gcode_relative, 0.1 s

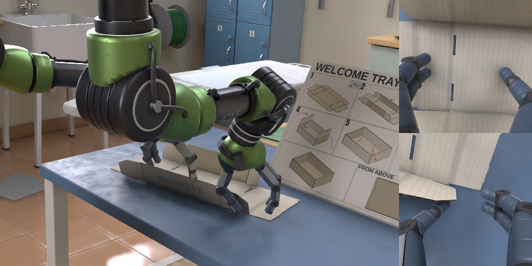R 452 -203 35, 26 -14 -96, 43 -87 24, 45, tips 0 -31 146, 12 30 146, -12 30 146. L 527 68 19, 36 5 -93, 3 -100 -4, 99, tips 0 59 144, 12 -56 146, -12 -58 146. Base. Camera -460 -764 504, 76 58 -30, 62 -78 5

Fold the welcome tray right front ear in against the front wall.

T1 G91 G1 X11.3 Y1.6 Z0.8 A0.3 B0.4 C-1.2 S44.9
T2 G91 G1 X0.0 Y0.0 Z0.0 A0.0 B0.0 C0.0 S96.4
